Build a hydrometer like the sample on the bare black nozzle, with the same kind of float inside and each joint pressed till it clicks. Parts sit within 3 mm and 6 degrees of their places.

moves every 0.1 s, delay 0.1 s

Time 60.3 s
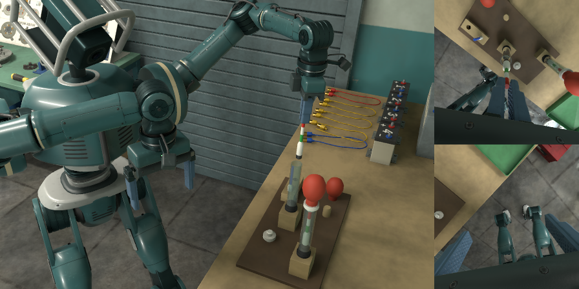C533 R472640421500600499415500448110e400597405 L555632486500600501502501400007e522587553

hold
L499509500499500500500
L498520500499500501500
L499532501
L500539500
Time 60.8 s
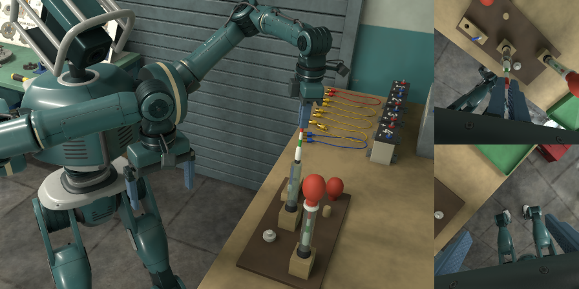C533 R472640421500600499415500448110e400597405 L554639486499600500502500400007e524590555

L499543500
L499544500
L500541500
L500536500
L500526500
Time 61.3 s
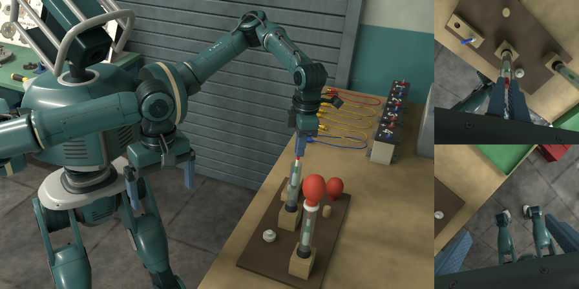C533 R472640421500600499415500448110e400597405 L554660486499600500502500400007e529598556

L499516500
L500507500
hold
hold
hold
L500500500500500500515
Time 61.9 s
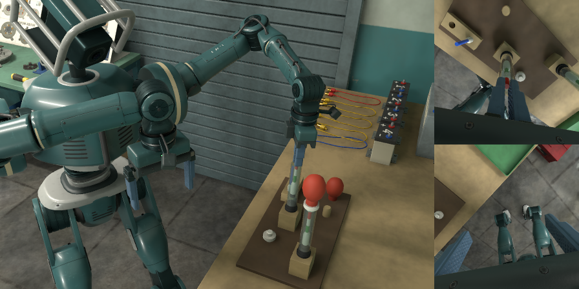C533 R472640421500600499415500448110e400597405 L554665486499600500502500400007e530600556

hold
hold
hold
hold
hold
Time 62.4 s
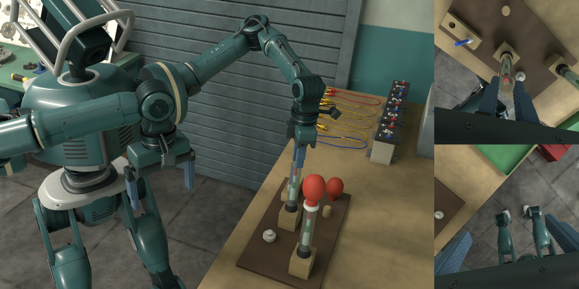C533 R472640421500600499415500448110e400597405 L554665486499600500502500400022e530600556

L500498500500500500534
L499489500500500499500
L497480497
L488483487500500498500
L479496477500500497500
